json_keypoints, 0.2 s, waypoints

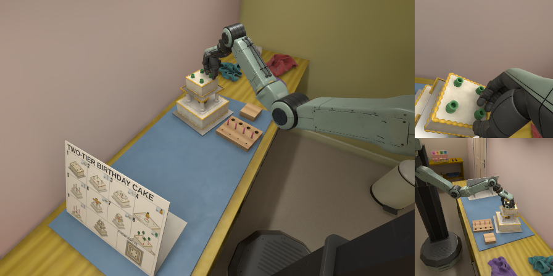R 462 702 271, 3 5 -100, 58 81 6, 27, tips 19 33 148, 31 79 150, 8 79 150, -14 48 80. Base. Camera -300 294 790, 57 32 -75, 49 -87 -1
{"arm": {"points": [458.5, 695.7, 391.2, 448.7, 682.9, 269.9, 476.1, 721.5, 272.9], "thumb": [19.3, 32.7, 148.4], "index": [31.2, 79.5, 150.0], "middle": [7.9, 79.0, 150.0], "ring": [-13.7, 48.5, 79.6]}, "base": [0.0, 0.0, 0.000]}

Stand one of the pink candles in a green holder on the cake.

{"arm": {"points": [458.5, 695.9, 407.9, 448.9, 683.4, 286.7, 476.0, 721.6, 289.7], "thumb": [19.1, 32.9, 148.4], "index": [31.2, 79.6, 149.2], "ring": [-13.7, 48.5, 79.7]}}
